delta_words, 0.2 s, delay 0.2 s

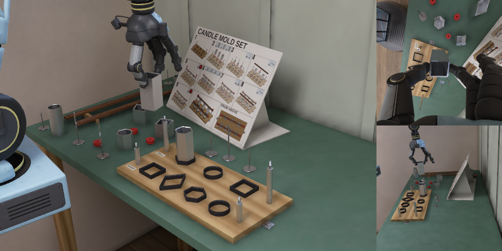R -125 471 1325, 2 100 4, 51 -5 86, 38, tips 0 -32 175, 30 95 176, 0 29 178, -30 95 176. Base. Camera 719, -2 43 90, 100 5 0

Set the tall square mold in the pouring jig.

R right 83 down 5 near 82 tipnear 1 cw 6 close 15t500519494i500500500m500470489r500500500 B500500500
